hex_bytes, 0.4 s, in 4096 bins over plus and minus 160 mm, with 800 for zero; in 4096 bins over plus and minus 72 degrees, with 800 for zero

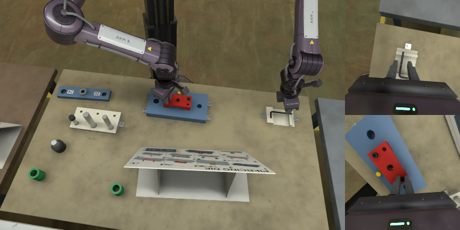R -27 827 509, 0 100 -1, -57 -1 -82, 11. L 474 833 472, 34 94 -2, -6 0 -100, 26. Base. Camera 902, 0 89 47, 100 1 0

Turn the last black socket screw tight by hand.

7F88038028007F9D2FFED7FD8037FE800800800C2D800800800
